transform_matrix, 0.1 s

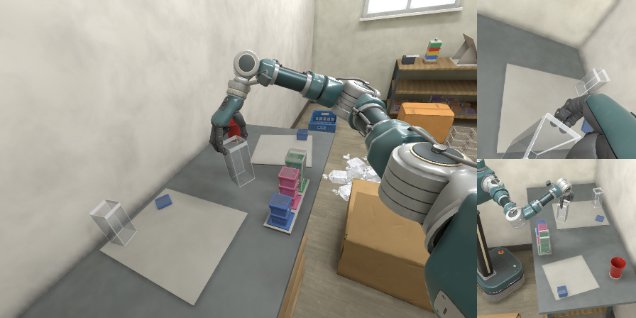R 336 -503 252, -9 5 -99, 89 45 -5, 57, tips 16 11 124, 24 83 125, 6 83 125, -10 42 57, -22 41 52. Base. Camera 339 59 577, -2 -83 -56, -99 11 -13
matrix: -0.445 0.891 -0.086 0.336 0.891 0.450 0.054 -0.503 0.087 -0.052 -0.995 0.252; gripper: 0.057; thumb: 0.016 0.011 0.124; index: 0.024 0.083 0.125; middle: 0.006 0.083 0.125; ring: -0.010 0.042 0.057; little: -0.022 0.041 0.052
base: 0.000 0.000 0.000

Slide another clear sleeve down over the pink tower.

matrix: -0.661 0.739 -0.132 0.270 0.742 0.669 0.034 -0.484 0.113 -0.075 -0.991 0.272; gripper: 0.042; thumb: 0.017 0.030 0.122; index: 0.023 0.075 0.125; middle: 0.006 0.073 0.123; ring: -0.011 0.043 0.056; little: -0.021 0.041 0.052
